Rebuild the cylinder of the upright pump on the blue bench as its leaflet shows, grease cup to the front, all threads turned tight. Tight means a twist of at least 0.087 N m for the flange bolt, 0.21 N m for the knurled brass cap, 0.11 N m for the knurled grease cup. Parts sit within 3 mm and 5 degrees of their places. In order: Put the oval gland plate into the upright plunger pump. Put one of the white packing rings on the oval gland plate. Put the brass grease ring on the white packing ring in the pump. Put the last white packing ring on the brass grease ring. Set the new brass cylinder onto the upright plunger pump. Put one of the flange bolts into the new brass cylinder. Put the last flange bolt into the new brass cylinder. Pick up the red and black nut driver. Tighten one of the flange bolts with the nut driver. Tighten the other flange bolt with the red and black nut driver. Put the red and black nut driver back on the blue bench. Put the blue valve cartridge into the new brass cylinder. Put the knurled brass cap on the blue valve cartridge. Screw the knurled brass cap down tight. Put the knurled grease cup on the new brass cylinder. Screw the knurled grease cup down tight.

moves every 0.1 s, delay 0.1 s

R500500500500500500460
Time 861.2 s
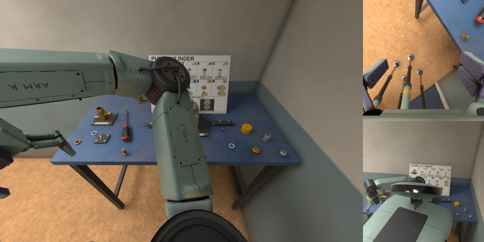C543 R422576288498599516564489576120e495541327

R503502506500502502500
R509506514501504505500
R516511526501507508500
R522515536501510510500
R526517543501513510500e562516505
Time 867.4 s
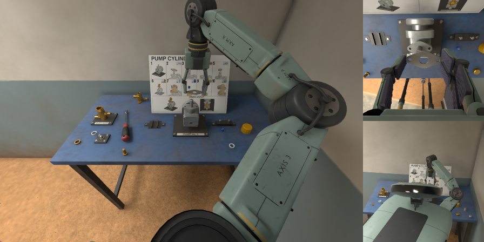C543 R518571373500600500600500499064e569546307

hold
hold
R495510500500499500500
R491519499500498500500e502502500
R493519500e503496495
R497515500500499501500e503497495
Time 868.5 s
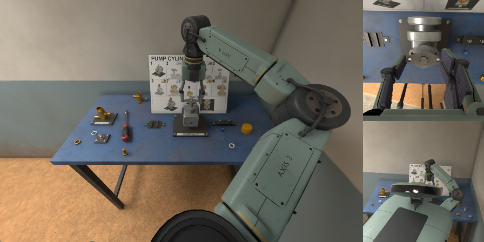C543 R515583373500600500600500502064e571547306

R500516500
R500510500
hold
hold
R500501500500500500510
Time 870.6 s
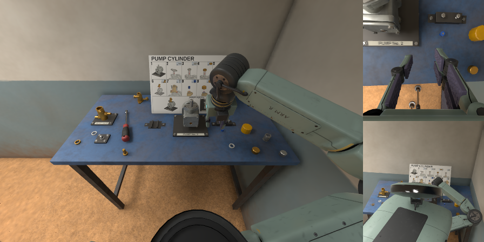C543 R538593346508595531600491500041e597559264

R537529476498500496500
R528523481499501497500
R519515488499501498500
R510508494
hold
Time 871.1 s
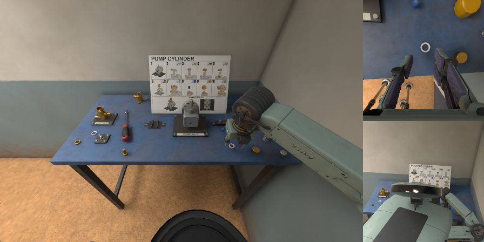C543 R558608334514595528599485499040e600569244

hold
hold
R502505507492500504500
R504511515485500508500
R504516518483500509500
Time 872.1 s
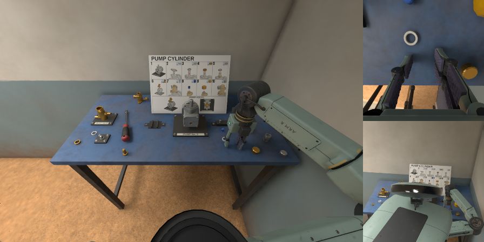C543 R560619340500600500600500501040e599571260

hold
hold
R499490501500501500500
R497481505500503500500e497482505
R489483519500509500500e493474519
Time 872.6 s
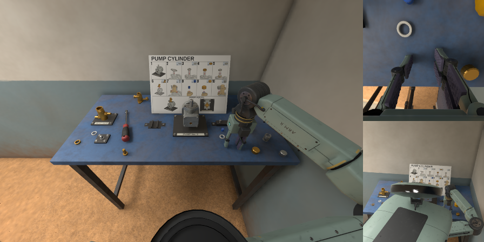C543 R560618341500600500600500501041e599570260

R483492531500514500500e490479532
R483502529500514500500
R488509521500511500500
R494514511
R498516503
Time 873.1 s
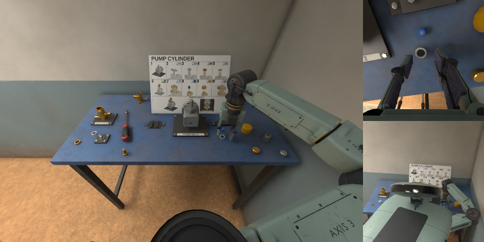C543 R554614352500600500598500482040e595562273

R499510500
R500504500
hold
hold
R500500500500501500478
hold
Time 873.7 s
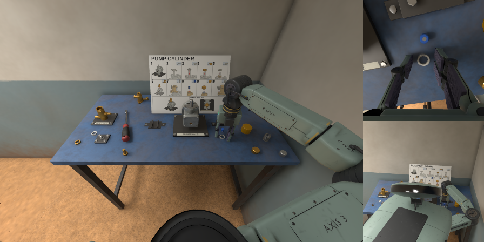C543 R553619354500600500598500480041e595564274

R500500500500500500500
hold
hold
hold
hold
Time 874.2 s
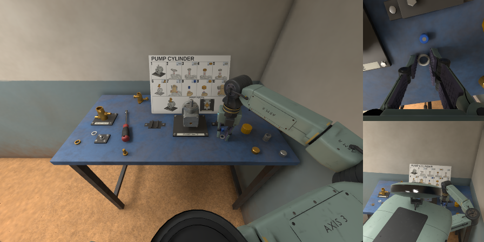C543 R553619354500600500598500479023e595564274

R500500500500500500494
hold
hold
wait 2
R500490500501500500500
R498478502503500499500
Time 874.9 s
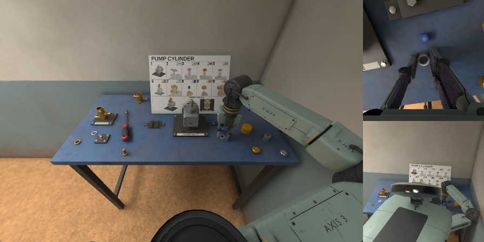C543 R553619354500600500598500479022e595564274

R493465506510500496500
R488457511517500495500
R482452514519500495500
R477451515516500496500
R473453516511500499500
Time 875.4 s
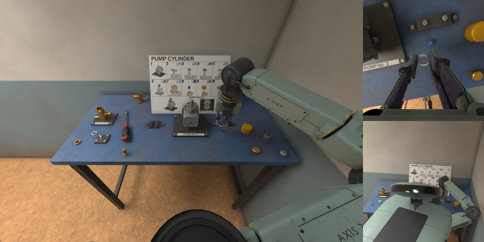C543 R548600358507597522598498479022e594555271

R469454517506500501500
R465458518500499502500
R463464517494499503500
R461472517487500504500
R461482516481500504500e460488552
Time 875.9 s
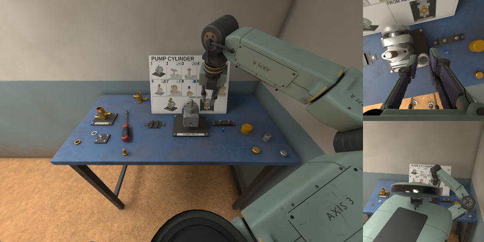C543 R530576367505596528598501479022e583541284

R469492512482500503500
R478498508486500502500
R489500504492500501500
hold
hold
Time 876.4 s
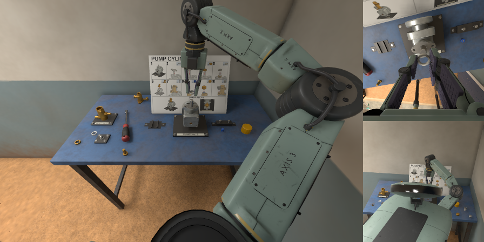C543 R515571373500600500598500479022e567538304

hold
R501510500
R501519500
R501519500
R500515500
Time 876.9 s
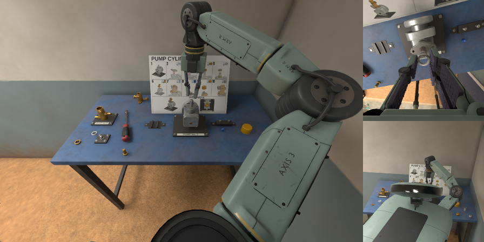C543 R516575373501600500598499479022e568540304

R500512500
R500510500
R500512500
R501516500
R501517500500500500500
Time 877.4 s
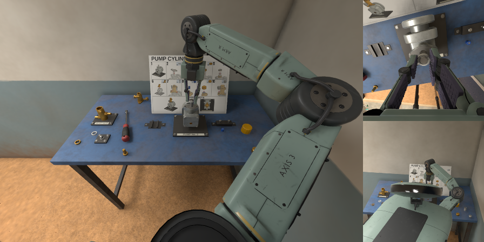C543 R516582373500600500598500479022e570543304

R500515500
R500509499
R501504500
hold
hold
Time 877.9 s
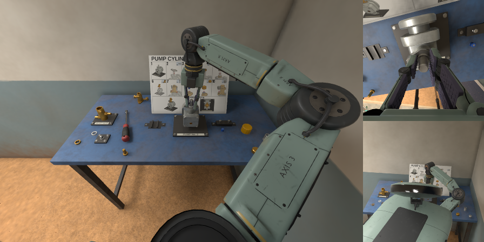C543 R516588373500600500598500479022e571545304

R500501500500500500512
hold
hold
hold
hold
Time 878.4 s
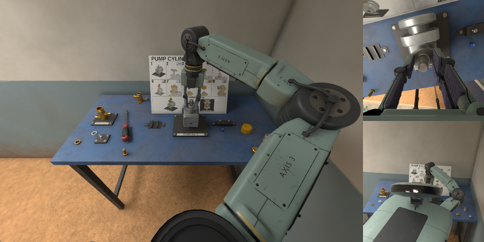C543 R516588373500600500598500479034e571545304

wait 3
R500489500
R499476500
R492468496502500501500
R482468491504500502500
R467476484507500503500
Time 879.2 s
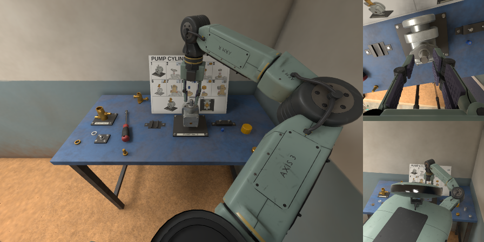C543 R514580372499600501598501479034e570541303

R451486477510500504506e499502502
R444497474511500504500e498508508
R441505474511500504500e493510514
R444507475510500504500e489510517
R450508478508500504500e487505515
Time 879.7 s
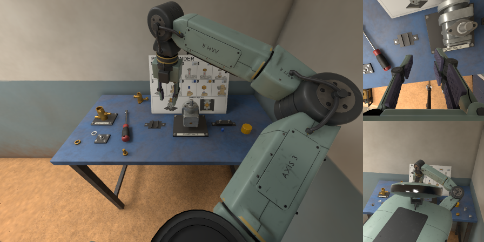C543 R489574360493598519597511480040e567541305

R461506483506500503500e487505515
R473504488505500503500e489510515
R487503494e495510510
hold
hold
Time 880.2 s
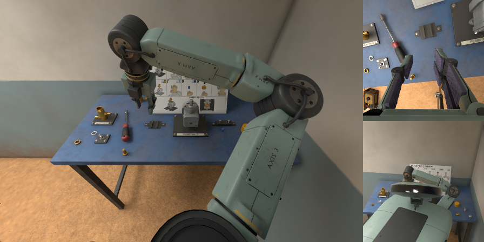C543 R470577352489595530597518481040e561545313

hold
B500502500
B500507500
B501514500
B502521500
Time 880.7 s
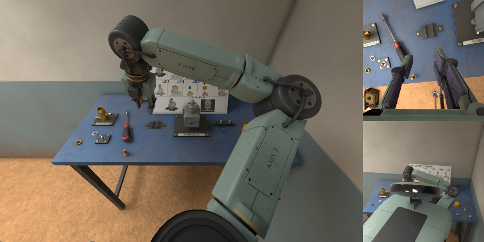C543 R470577352488595530597518481040e561545313

B502528500
B502533500
B502537500
B502538500
B502538500
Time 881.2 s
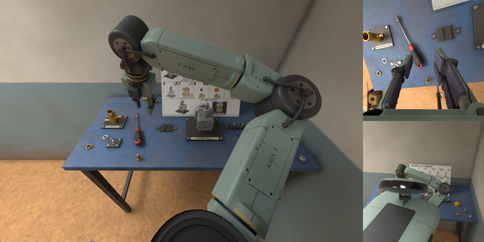C543 R470577352488595530597518481040e564545312

B502537500
B502534500
B502530500
B502526500
B501519500
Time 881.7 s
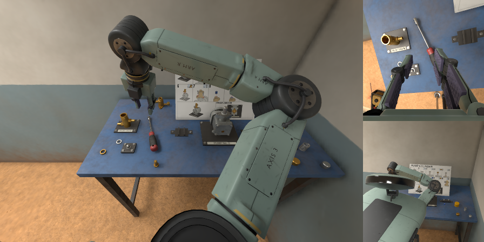C543 R470577352488595530597518481040e563545312

B501512500
hold
hold
hold
hold
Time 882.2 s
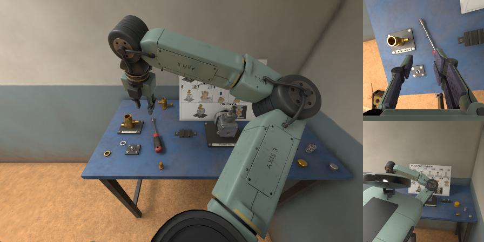C543 R470577352488595530597518481040e561545313

hold
hold
hold
R492506495
R483513489499500501500
R473520482499499503500
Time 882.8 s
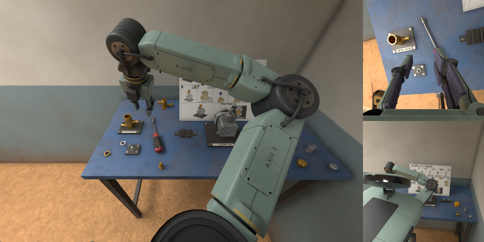C543 R468579350488595530597518481040e561545313

R465526476498499503500
R460529473498499503500
R458531472498499504500
R457532471498499504500e469508520
R458531472498500504500
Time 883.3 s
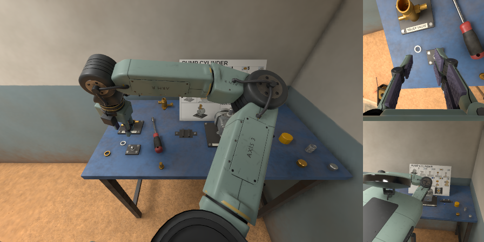C543 R448594336482595526596523482040e550546321

R460529474498500504500
R464526476498499504500
R473520482
R482513488499499502500
R491506494
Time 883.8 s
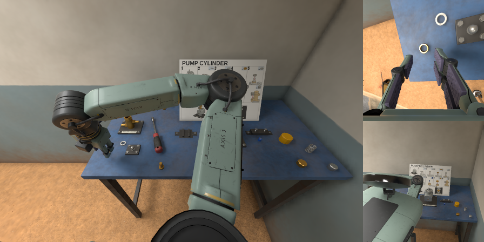C543 R429608324477595524595527482040e532549329

R497502498500500501500
hold
hold
R500506508493500493500
R499512514486500486500
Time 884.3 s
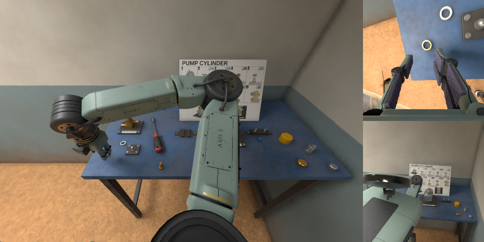C543 R428609323477595522595527482040e530550330

R497517516484500484500
R498518513486500486500
R500517508492500492500
R500516503497500497500
R500510501
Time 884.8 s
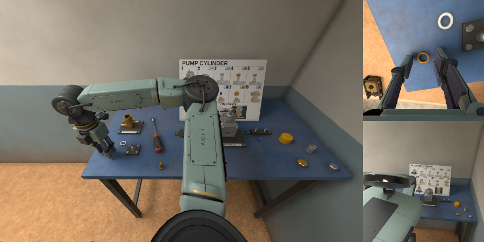C543 R427618330500600500598500479040e518555333

hold
hold
R500499500500500500478
hold
R500500500
hold
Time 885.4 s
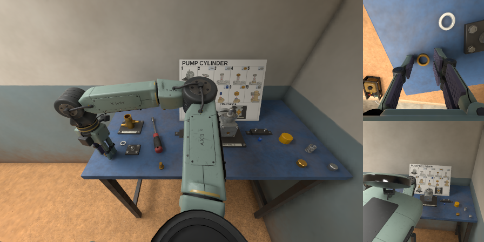C543 R427619330500600499598500479034e517556334

hold
hold
hold
R500500500501500500494
hold
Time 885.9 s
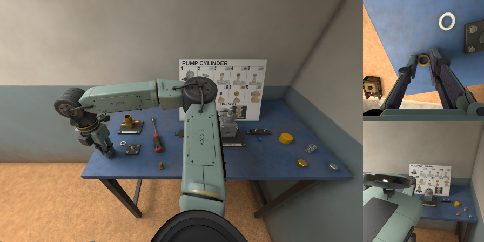C543 R427619330500600500598500479022e517556334

R500500500500500500500
hold
hold
hold
R503489500
R509478502502500501500
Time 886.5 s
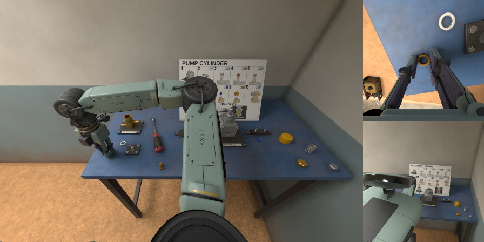C543 R427619330500600500598500478022e517556334

R525474506506500503500e532488492
R542476510509500505500e551488486
R552478512511500505500e562490480
R555478513511500505500
R556479513510500503500
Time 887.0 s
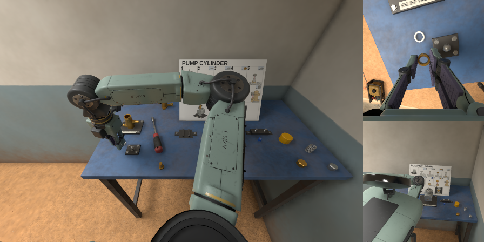C543 R440608333494599511597508479022e538550327

R558479513508501501500
R558478513506501499500
R557478513504500498500e544506466
R556479513503500497500e539508467
R557480513502501496500e533505467
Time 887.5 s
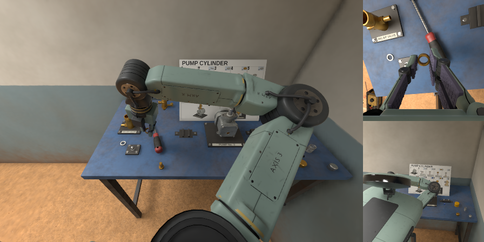C543 R472596340490596527597516481022e569550309

R558479513501501495500e528503467
R557479513500501495500e523502469
R558479513499501495500e521504471
R558480513498501495500e516500473
R559482513496501496500e513489468
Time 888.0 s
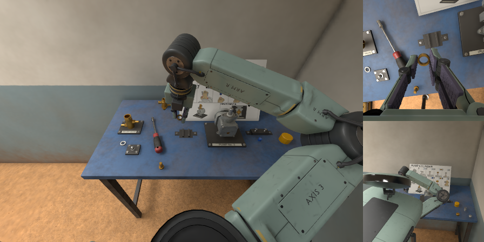C543 R506583348497596529598509480022e585553291

R560482513494500497500e509488472
R559484512492500498500
R558487512490500499500e502491487
R557489512488500500500e497483491
R551490510488501500500
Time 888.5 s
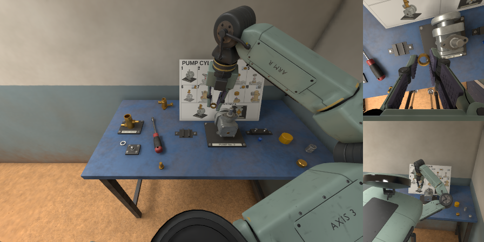C543 R538574354501599517598503479022e589549279

R539493508490501500500
R525496506492500501500
R512499503
R503500501
hold
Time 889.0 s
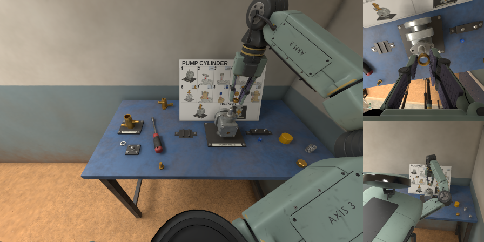C543 R557571358499600500598501478022e587545280

hold
R497509500
R494517500
R495519500
R497516500e502501496
